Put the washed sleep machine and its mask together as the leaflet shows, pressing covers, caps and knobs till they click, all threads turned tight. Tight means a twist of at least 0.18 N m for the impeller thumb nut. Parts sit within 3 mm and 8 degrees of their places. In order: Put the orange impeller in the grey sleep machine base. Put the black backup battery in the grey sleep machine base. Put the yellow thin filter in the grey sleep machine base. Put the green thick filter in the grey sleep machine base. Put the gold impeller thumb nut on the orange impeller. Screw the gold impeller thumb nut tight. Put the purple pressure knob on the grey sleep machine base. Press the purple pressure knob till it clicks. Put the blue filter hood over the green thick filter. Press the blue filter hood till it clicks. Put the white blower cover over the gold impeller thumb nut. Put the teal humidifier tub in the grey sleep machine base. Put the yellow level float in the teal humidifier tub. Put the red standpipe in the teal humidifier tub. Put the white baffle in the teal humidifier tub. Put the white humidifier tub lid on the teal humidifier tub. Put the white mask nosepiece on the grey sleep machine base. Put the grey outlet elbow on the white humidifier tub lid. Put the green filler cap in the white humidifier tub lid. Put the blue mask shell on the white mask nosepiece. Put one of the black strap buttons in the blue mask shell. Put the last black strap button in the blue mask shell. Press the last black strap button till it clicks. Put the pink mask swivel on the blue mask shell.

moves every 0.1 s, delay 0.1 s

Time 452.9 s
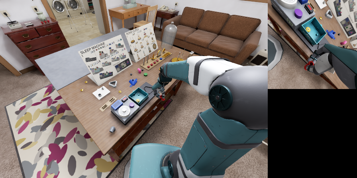C549 R547640355548585478435552556012t515534624i524560625m506562625e547534278 E507550

R492498481488468497500
R492498482487468498500
R493498483487468499500
R493497483488468500500
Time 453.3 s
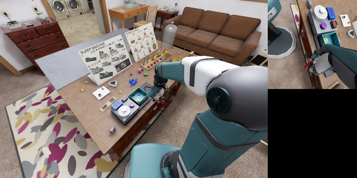C549 R544639347560579490421561509012t515534624i524560625m506562625e545534278 E507550

R493496483488468501500
R493496483487469502500
R494496484486469503500t500513496m500491496
R494495484486469504500
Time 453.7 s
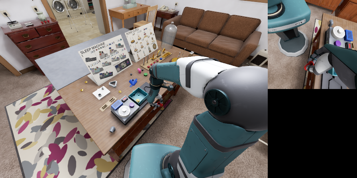C549 R541637340560580505427557461012t515534624i524560625m506562625e544534278 E507550

R493495485486469505500
R492495485486470506500
R493494484486471507500
R493493483485471508500
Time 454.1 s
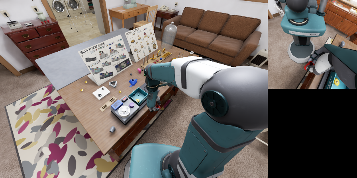C549 R537635334549586513451540422012t515533624i524559625m506562625e543534278 E507550

R492493484485471509500
R492494485484472509500
R491494490485475509500
R489494499487479508500
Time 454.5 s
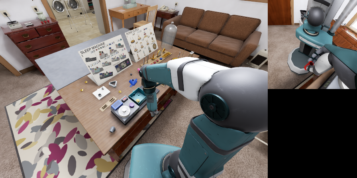C549 R533633326531594511487516402012t515533624i524559625m506562625e541534277 E507550

R486495516491485506500
R483497531494491504500
R481500544
R479501552
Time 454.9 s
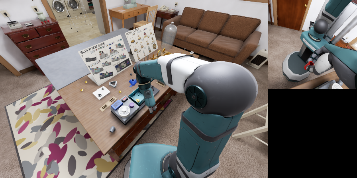C549 R526630332520598503510501401012t515533624i524559625m506562625e537536286 E507550

R479500555
R479501555
R479504552
R480507548501500500500
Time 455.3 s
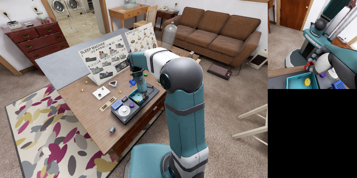C549 R517630355520598502511500401012t515533624i524559625m506562625e530547305 E507550

R484514537
R489520526
R494520514
R498517505
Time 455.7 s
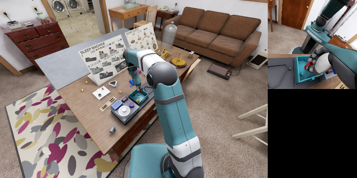C549 R511636371520598502511499401012t515533624i524559625m506562625e525560319 E507550

R500510501
R500503500
hold
hold
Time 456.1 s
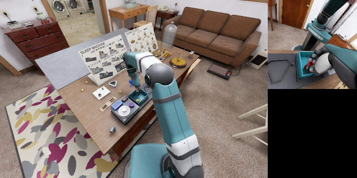C549 R510641373520598502511500401012t515533624i524559625m506562625e524562321 E507550

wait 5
R501502501500499501500
R501505501499498502500
R502508501498498502500
R502509502498498502500
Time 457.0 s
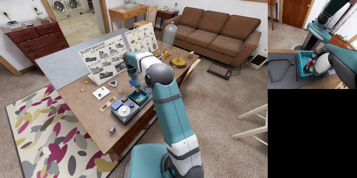C549 R510642373519598502512500401012t515533624i524559625m506562625e524563321 E507550

R502509501499498502500
R501508500
R500505500
R500503500
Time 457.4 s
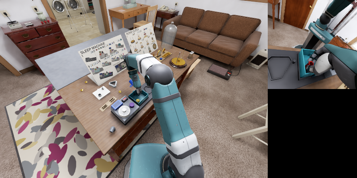C549 R511646373517599501515498401012t515533624i524559625m506562625e524564322 E507550

hold
R500500500
hold
hold
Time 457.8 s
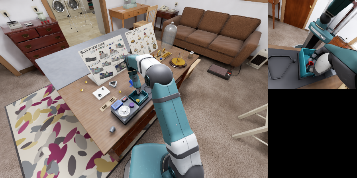C549 R511646373517599501515499401012t515533624i524559625m506562625e524564322 E507550

R500501500
R500502500
R500504500t501514496
R500505500
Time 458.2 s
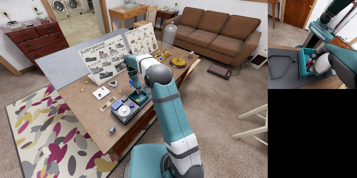C549 R511647373517599501515499401012t515533624i524559625m506562625e524565323 E507550

R500504500
R500503500
hold
hold
Rt500507498i499497499m500496498
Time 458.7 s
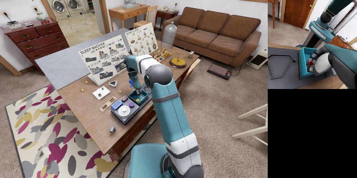C549 R511648373516599502515499401012t516533624i524559625m506562625e524565323 E507550

Rt500499500i500499500m500499500
Rt500498500i500502500m500502500
Rt500496500i500504500m500504500
Rt500495500i500505500m500505500
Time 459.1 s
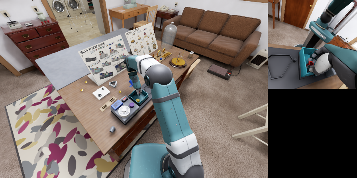C549 R511648373516599502515499401015t516532624i524561625m506563625e524565323 E507550

hold
Rt499495500m500501500
Rm500499500
Rt499496501
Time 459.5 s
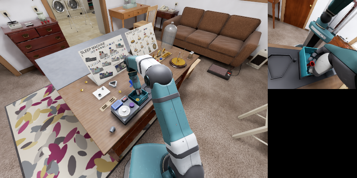C549 R511648373517599501515499401022t516529624i524565626m506567625e524565323 E507550

R500499500t499496501
R500495500t499496501
R500490501
R500485501
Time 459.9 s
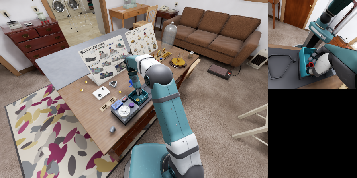C549 R511647373517599501515499401024t516527625i524565626m506566625e524565322 E507550

R500481500t499498500
R500480499t500500499i500501500
R500483500t500501500
R500490500
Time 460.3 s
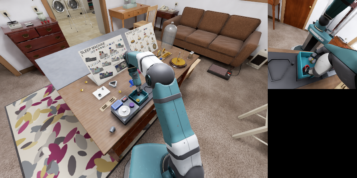C549 R511639373517599501515499401026t515525624i524566626m506566625e524562321 E507550

Rt500501500
Rm500501500
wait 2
Rt499499500i500502500
Rt499491501i500512502m500506501
Rt499477502i499525502m500519503
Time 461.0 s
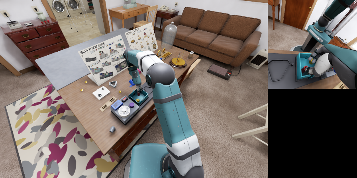C549 R511638373517599501515499401025t516526624i524567626m506567625e525562320 E507550

Rt500468500i497533499m499526502
Rt501471497m498527500
Ri498515496m498522497
Ri499506498
